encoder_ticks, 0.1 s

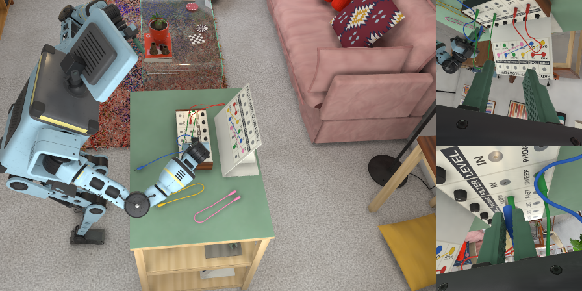R joints 96 29 -50 82 -85 80 131, 600 -85 864, 0 70 -71, -100 -1 -1, 10. L joints 149 101 -77 140 -63 63 1, 374 293 1067, 58 -57 -58, 70 71 0, 34. Torso joints 310. Base. Camera 464 -1159 2350, 13 58 -81, 99 -11 8
3137,2382,1483,2984,1077,2962,3542,10,3743,3192,1169,3640,1333,2763,2060,34,310,0,0,2048

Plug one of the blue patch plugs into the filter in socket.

3131,2383,1481,2982,1074,2957,3535,0,3743,3192,1169,3640,1333,2763,2060,34,310,0,0,2048
